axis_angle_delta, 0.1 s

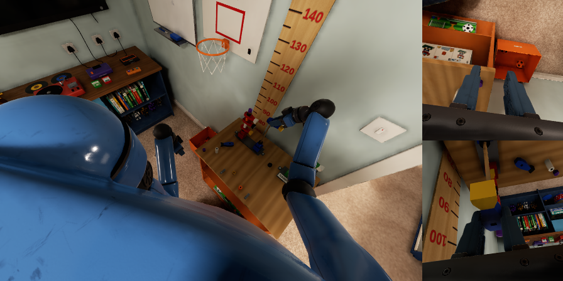R 656 -34 1025, 19 52 -83, -94 34 0, 27. L 344 369 873, 17 -7 -98, 37 93 0, 36. Base. Camera 91 32 1593, 47 25 -85, 47 -88 0

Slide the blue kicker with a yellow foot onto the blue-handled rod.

right position: 0.0 0.0 -1.4; gripper: 0.0
left position: 0.0 0.0 0.0
base: 0.0 0.0 0.0
